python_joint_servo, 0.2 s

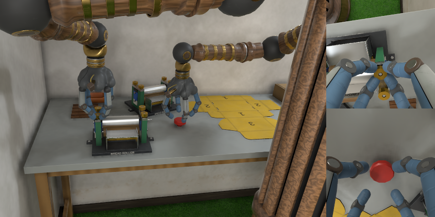R joints 8 58 -93 97 54 -97 100, 520 136 59, 7 -10 -99, 98 -17 8, 68, tips 0 -43 179, 44 0 179, 0 44 179, -44 0 179. L joints 95 85 -111 124 73 -75 -30, 444 512 140, 0 0 -100, -46 89 0, 20, tips 0 19 179, 20 -3 178, -4 -20 178, -20 3 178. Torso joints 416. Base. Camera -489 649 594, 84 -35 -41, -36 -93 6
right.servo_j([0.138, 1.013, -1.623, 1.694, 0.941, -1.691, 1.737])
right.gripper.move(0.068)
right.move_thumb(0.000, -0.043, 0.179)
right.move_index(0.044, 0.000, 0.179)
right.move_middle(0.000, 0.044, 0.179)
right.move_ring(-0.044, 0.000, 0.179)
left.servo_j([1.649, 1.491, -1.943, 2.165, 1.282, -1.310, -0.520])
left.gripper.move(0.020)
left.move_thumb(0.000, 0.019, 0.179)
left.move_index(0.020, -0.003, 0.178)
left.move_middle(-0.004, -0.020, 0.178)
left.move_ring(-0.020, 0.003, 0.178)
torso.move(0.416)
base.move(0.000, 0.000, 0.000)

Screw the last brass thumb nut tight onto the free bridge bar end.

right.servo_j([0.139, 1.012, -1.624, 1.695, 0.940, -1.691, 1.737])
right.move_thumb(0.000, -0.044, 0.179)
left.servo_j([1.629, 1.540, -1.972, 2.168, 1.306, -1.258, -0.929])
left.gripper.move(0.003)
left.move_thumb(0.000, 0.000, 0.167)
left.move_index(-0.006, 0.000, 0.161)
left.move_middle(0.001, 0.006, 0.162)
left.move_ring(0.007, 0.000, 0.161)
